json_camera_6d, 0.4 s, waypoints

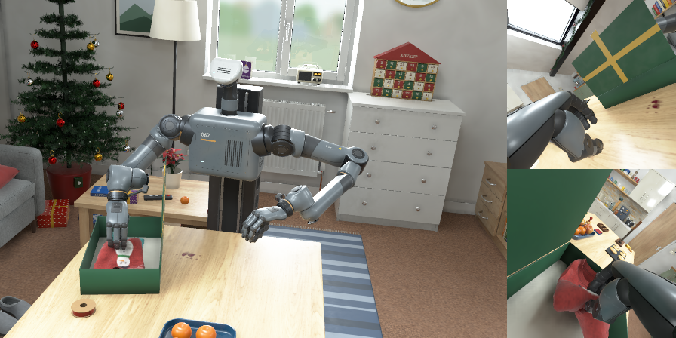R -425 240 1653, -7 96 28, 16 29 -94, 2, tips 14 40 122, 24 58 124, 6 60 125, -13 53 121. L -9 227 1727, -49 87 6, 66 32 68, 27, tips 17 -25 124, 25 -69 124, 6 -69 124, -15 -69 121. Base. Camera 917, 7 -94 -34
{"right": {"position": [-0.425, 0.240, 1.653], "rotation": [0.984, 0.018, 0.177, 0.165, 0.287, -0.944], "gripper": 0.002, "thumb": [0.014, 0.040, 0.122], "index": [0.024, 0.058, 0.124], "middle": [0.006, 0.060, 0.125], "ring": [-0.013, 0.053, 0.121]}, "left": {"position": [-0.009, 0.227, 1.727], "rotation": [-0.574, -0.372, 0.730, 0.658, 0.321, 0.681], "gripper": 0.027, "thumb": [0.017, -0.025, 0.124], "index": [0.025, -0.069, 0.124], "middle": [0.006, -0.069, 0.124], "ring": [-0.015, -0.069, 0.121]}, "base": [0.000, 0.000, 0.000]}

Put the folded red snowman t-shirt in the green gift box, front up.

{"right": {"position": [-0.432, 0.259, 1.692], "rotation": [0.987, 0.024, 0.156, 0.148, 0.206, -0.967], "gripper": 0.000, "thumb": [0.020, 0.066, 0.110], "index": [0.024, 0.042, 0.118], "middle": [0.006, 0.049, 0.120], "ring": [-0.013, 0.054, 0.121]}, "left": {"position": [-0.008, 0.227, 1.727], "rotation": [-0.575, -0.371, 0.729, 0.658, 0.321, 0.681], "gripper": 0.027, "thumb": [0.017, -0.024, 0.123], "index": [0.026, -0.069, 0.124], "middle": [0.006, -0.068, 0.124], "ring": [-0.015, -0.068, 0.121]}, "base": [0.000, 0.000, 0.000]}
